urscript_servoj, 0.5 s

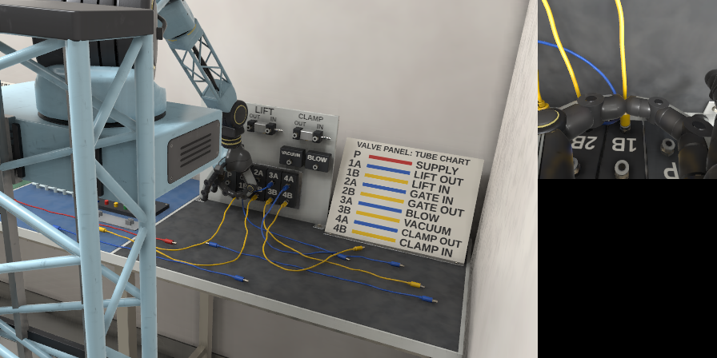R joints -29 79 -28 72 -136 -30 79, 864 165 920, 16 -4 -99, 5 100 -4, 0, tips 0 -13 159, 30 95 176, 0 6 162, -30 95 176. Torso joints 827. Camera -487 -442 1528, 88 33 -34, 37 -93 6
servoj([-0.5099, 1.3719, -0.4800, 1.2605, -2.3670, -0.5321, 1.3807])
rq_move(255)
set_thumb([0.000, -0.013, 0.159])
set_index([0.030, 0.095, 0.176])
set_middle([0.000, 0.006, 0.162])
set_ring([-0.030, 0.095, 0.176])
set_torso([0.827])

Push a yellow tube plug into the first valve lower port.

servoj([-0.5103, 1.3713, -0.4799, 1.2620, -2.3671, -0.5321, 1.3806])
rq_move(220)
set_thumb([0.000, -0.024, 0.158])
set_index([0.030, 0.123, 0.158])
set_middle([0.000, 0.022, 0.160])
set_ring([-0.030, 0.123, 0.158])
